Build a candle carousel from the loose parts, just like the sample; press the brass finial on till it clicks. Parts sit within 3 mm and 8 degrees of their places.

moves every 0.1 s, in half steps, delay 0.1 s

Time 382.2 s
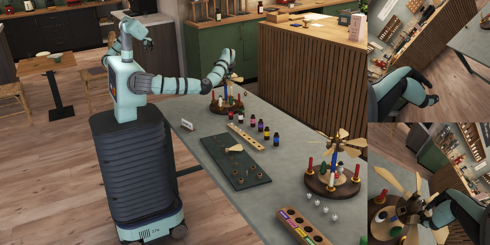C527 R560680743502600501525499597009t513524604i513555606m505536557e516657662 L428652852501600500411500455010t513477604i513444605m505464563e356656821

Ri500501500m500500502
Rm500500502
R499494497m500500502
R499488497m500500502
R497474498m500500502
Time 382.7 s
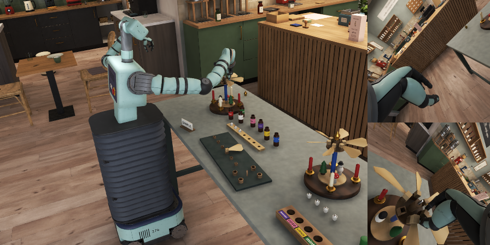C527 R560679743502600501525499597010t512523604i513556606m505536560e516657662 L428652852501600500411500455010t513477604i513444605m505464563e356656821

R497464493
R497466486500498500500m500500502
R494472472500496500500t500497500i499503499
R490474444500494500500
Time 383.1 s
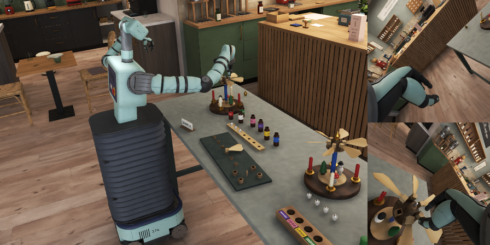C527 R559673741502600501524499597010t512523604i513556606m505536562e517654660 L428652853501600500411500455010t513477604i513444605m505464563e356656821

R485478418500492500500t500497500
R482488404500490500500i500501500
R481494398499490502500
R482498397499488502500
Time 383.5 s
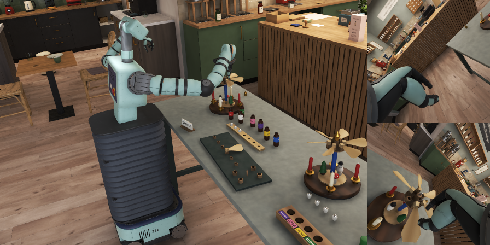C527 R556670721503600501517499598015t512520604i513559605m505536562e517656642 L428652852501600500411501455010t513477604i513444605m505464563e356656821

R482502397499488502500
R482506397499490502500
R480510396499490502500
R480512396501488503500e468512426
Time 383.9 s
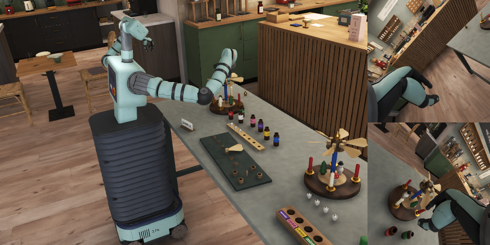C527 R553671702503600501510499599015t512520604i513559605m505536562e512659622 L428652853501600500411500455010t513477604i513444605m505464563e356656821

R482512397501488503500e465512431
R482514397499488502500
R481518398499490502500
R481520398499490502500
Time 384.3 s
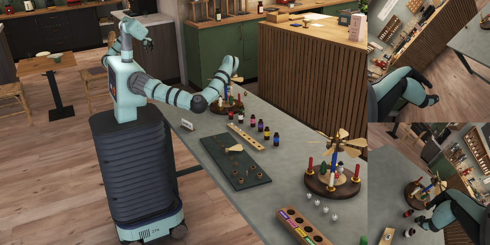C527 R550674679502600502502498600015t512520604i513559605m505536562e503660606 L428652852501600500411501455010t513477604i513444605m505464563e356656821

R483520399499488502500
R483522399497488501500
R483524399497490501500e453502454
R482526401499490502500
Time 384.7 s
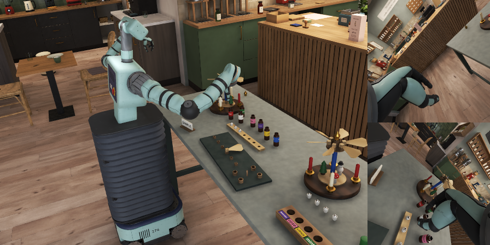C527 R546680655502600501493499600015t512520604i513559605m505536562e493660594 L428652852501600500411501455010t513477604i513444605m505464563e356656821

R482530401499490502500
R482532401497488501500
R482536404497488501500
R482540404499490502500
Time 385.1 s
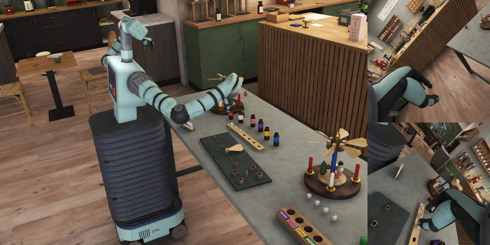C527 R542687634501600501485499599015t512520604i513559605m505536562e483660586 L428652852501600500411501455010t513477604i513444605m505464563e356656821

R483542407499490502500
R484548409497490501500
R484554417497490501500e480522494
R484562424499490502500
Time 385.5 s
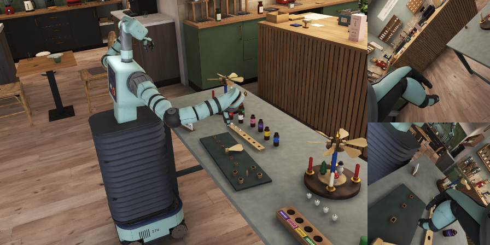C527 R540696616501600501478499598015t512520604i513559605m505536562e477663583 L428652852501600500411501455010t513477604i513444605m505464563e356656821

R487564438497490501500
R491558459498492499500
R493542477498494499500
R495518490
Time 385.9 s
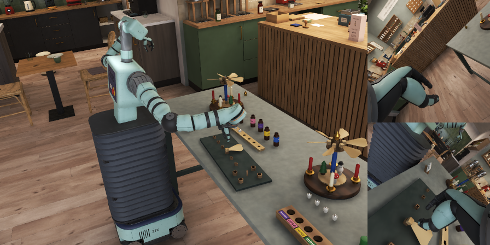C527 R538710605501600501471499596015t512520604i513559605m505536562e475669584 L428652852500600500411501455010t513477604i513444605m505464563e356656821

R497502498499500502500
hold
hold
hold
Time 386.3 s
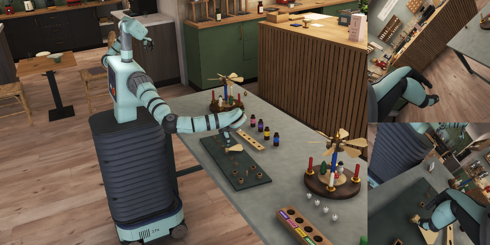C527 R538711604500600500471500596015t512520604i513559605m505536562e476669584 L428652852500600500411500455010t513477604i513444605m505464563e356656821

R500508500t500503500i500497500
R502520501t501504500
R502530501498500499500t500502500i500499500
R500536500t500503500i500498500
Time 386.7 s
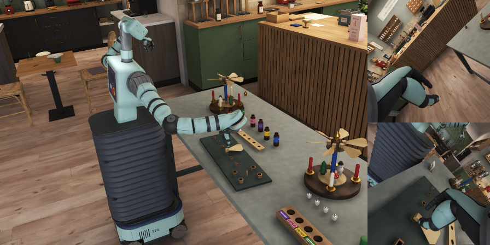C527 R538715604500600500471500596011t513523604i513557605m505536562e476671585 L428652852500600500411500455010t513477604i513444605m505464563e356656821

R497532501t501507498i501493498m500500498
R497522501t500501500i500499500m500501500
Rt500498500m500500501
R498500499
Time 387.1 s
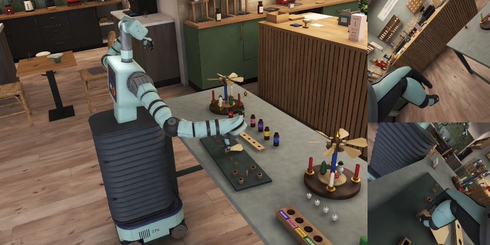C527 R538721605500600500471500596009t513525604i513555605m505536562e476675587 L428652852500600500411501455010t513477604i513444605m505464563e356656821

Rt500500501i500500501
Rt500503500i500496500
Rt500504500
Rt500505500i500495500
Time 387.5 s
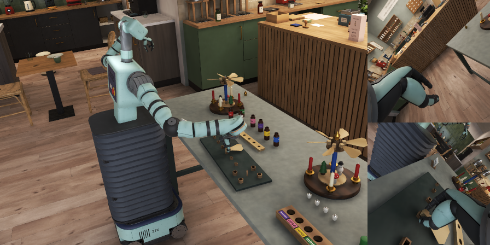C527 R538721605500600500471500596005t513527604i513552605m505536563e476675587 L428652852500600500411500455010t513477604i513444605m505464563e356656821

Rt500504500i500495500
Rt500504500
Rt500502499i500497499m500500499
Rt500508497i501492497m500500498
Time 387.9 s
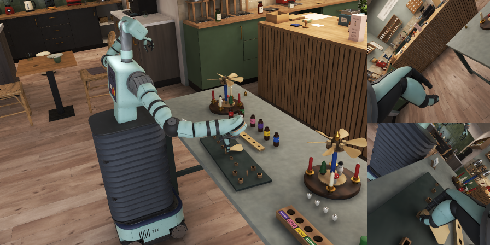C527 R538721605500600500471500596003t513528605i513551606m505536563e476675587 L428652852500600500411501455010t513477604i513444605m505464563e356656821

Rt501512495i502488495m500500497
Rt501513495i502488495
Rt501513496i502487496m500500497
Rm500500497
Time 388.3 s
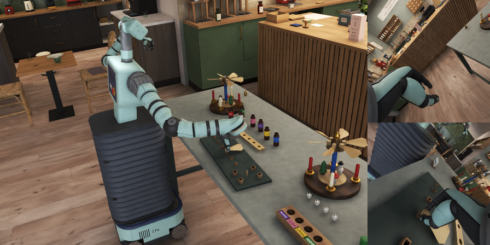C527 R538721605500600500471500596001t513529604i513550605m505536560e476675587 L428652852500600500411500455010t513477604i513444605m505464563e356656821

hold
Ri502487495m500500497
hold
R498494499
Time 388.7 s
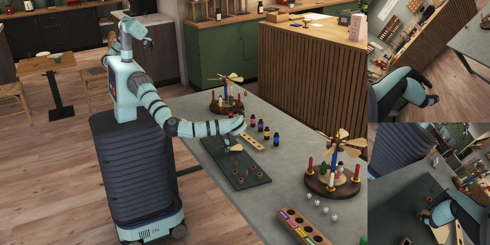C527 R538721605500600500471500596001t513529604i513549605m505537556e476675587 L428652852500600500411500455010t513477604i513444605m505464563e356656821

R498476499m500500498
R498456499
R498440499
R498428499m500501498
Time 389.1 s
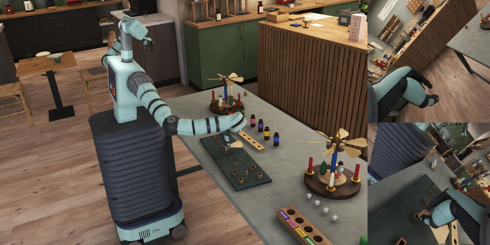C527 R538713604500600499471501596002t513529604i513549605m505537555e476670584 L428652852500600500411500455010t513477604i513444605m505464563e356656821

R497420501
R499416502e503454488
R498426499
R498444499503500499500
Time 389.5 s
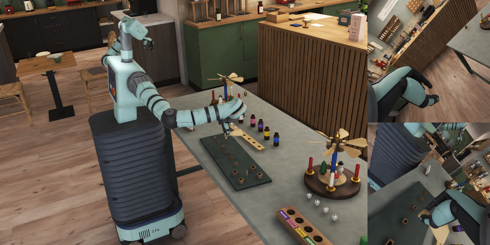C527 R538696605500600499471501596002t513529604i513549605m506538553e476659581 L428652852500600500411500455010t513477604i513444605m505464563e356656821

R498470499
hold
hold
hold
hold
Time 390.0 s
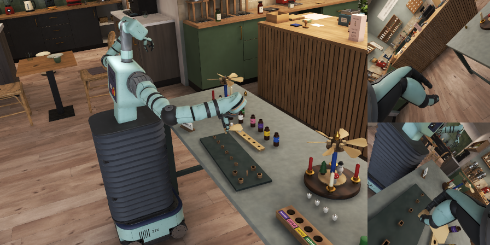C527 R538693605501600500471500596002t513529604i513549605m506538553e476657581 L428652852500600500411500455010t513477604i513444605m505464563e356656821

hold
R497498501
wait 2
R499496502
R502488508500504500500
R508468524500516500500e502498501
R516442546500532500500e505502503
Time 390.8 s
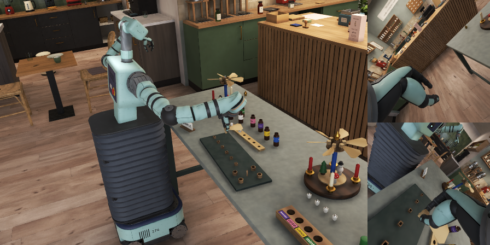C527 R539691606500600500474500597002t513529604i513549605m506538553e477657581 L428652852500600500411500455010t513477604i513444605m505464563e356656821

R521418568500548500500e505498503
R521402584500560500500e510492504
R513396593500568500500e510488504
R504394595502568501500e517474506
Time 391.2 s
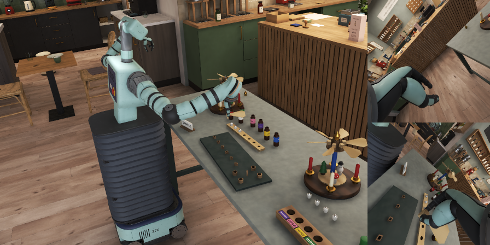C527 R543673622500600499513501599002t513529604i513549605m506538553e479654582 L428652852500600500411500455010t513477604i513444605m505464563e356656821

R498398591503564499500e517464506
R490410584503558499500e517456506
R485422573503550499500e515450507
R484438559501538498500e512452507
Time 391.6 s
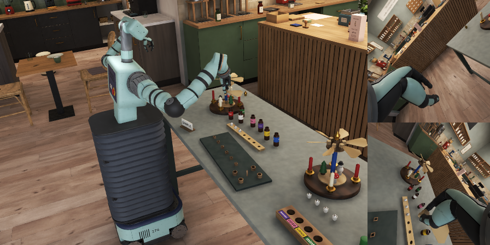C527 R542651643499600499560501580002t513529604i513549605m506538553e482644583 L428652852500600500411500455010t513477604i513444605m505464563e356656822

R487456539501524498500t502513495e508460505
R491478518503512499500
hold
hold
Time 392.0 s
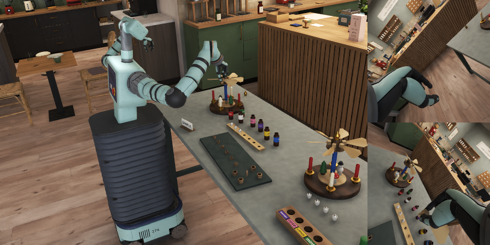C527 R540645649500600500569500573002t513529604i513549605m506538553e483638584 L428652852500600500411500455010t513477604i513444605m505464563e356656821

hold
hold
R501496517500510500500
R502498539500518500500
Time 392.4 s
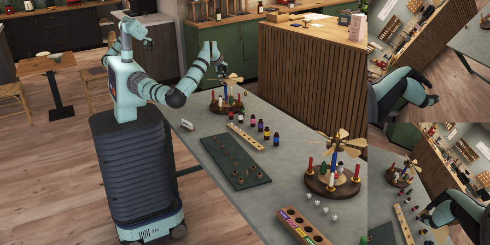C527 R540645649500600500569500572002t513529604i513549605m506538553e484637585 L428652852500600500411500455010t513477604i513444605m505464563e356656821

R503500559500526500500
R505502571500534500500e548486537
R506504577501536498500
R508506578501536498500
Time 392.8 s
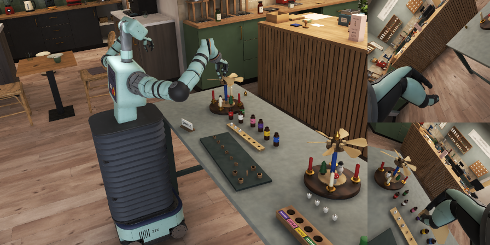C527 R541646663499600499584501555002t513529604i513549605m506538553e493633592 L428652852500600500411501455010t513477604i513444605m505464563e356656821

R506508577501536498500
R506508577501538498500
R504510576501538498500
R503510578501536498500
